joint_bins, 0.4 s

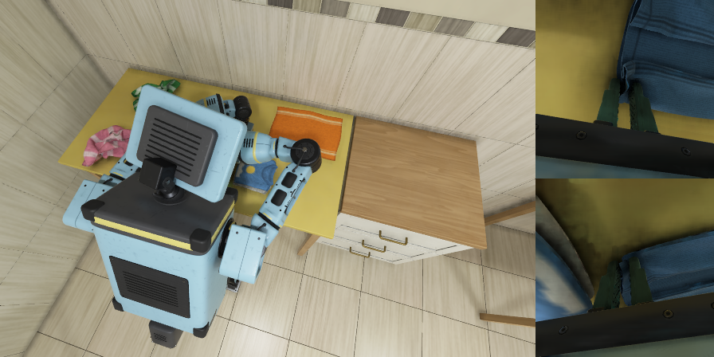R joints 139 23 -104 121 -99 71 -80, 448 -28 836, 26 13 -96, -1 99 13, 13. L joints 129 -6 -97 55 102 -98 -121, 559 -32 835, -15 13 -98, 2 99 13, 14. Torso joints 296. Base. Camera -31 -341 1787, 41 12 -90, 26 -96 -1

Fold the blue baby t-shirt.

128 126 128 126 128 128 129 0 128 131 129 131 128 129 128 15 128 128 128 128
